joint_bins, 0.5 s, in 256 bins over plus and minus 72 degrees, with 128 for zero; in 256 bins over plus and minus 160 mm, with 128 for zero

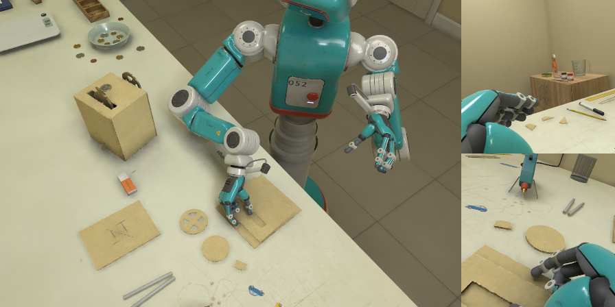R joints 60 41 -55 111 22 -76 109, 458 -102 14, 38 47 -79, 78 -63 0, 18, tips 10 11 82, 10 50 83, 4 29 49, -6 26 43, -14 26 39. L joints 51 19 -14 144 7 -101 75, 396 110 191, 70 -47 -53, -70 -60 -39, 63, tips 10 8 81, 14 -69 82, 3 -70 83, -8 -70 80, -19 -69 68. Torso joints 183. Camera 876 -46 738, -63 -12 -77, -18 98 0

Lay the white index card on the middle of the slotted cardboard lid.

127 127 128 127 127 128 128 74 128 128 128 128 128 128 128 128 128 128 128 128 128 128 128 128 127 128 128 128 128 127 255 128 128 128 128 128 128 128 128 128 128 128 128 128 128 128 129
